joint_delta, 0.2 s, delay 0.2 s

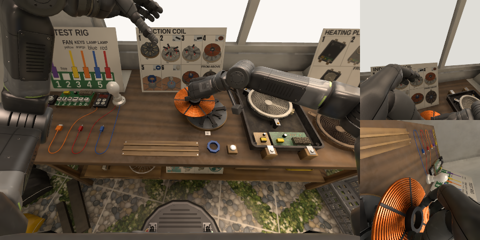R joints 81 40 -90 96 92 -37 -62, 533 -61 123, 52 10 -85, -19 98 0, 28, tips 15 17 124, 15 75 125, 7 45 63, -10 42 56, -22 42 51. L joints 68 29 -26 114 61 -86 71, 492 60 421, 9 -73 -68, -99 1 -14, 96, tips 15 12 123, 21 -106 124, 4 -106 125, -13 -107 122, -28 -104 102. Torso joints 303. Base. Head 0 52. Camera 84 0 585, 59 0 -81, 0 -100 0

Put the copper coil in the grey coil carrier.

R455564532469591484347485t500515498i501485497m500499501r500500500l500500500 L498500500500500501499500 T501 B500500500
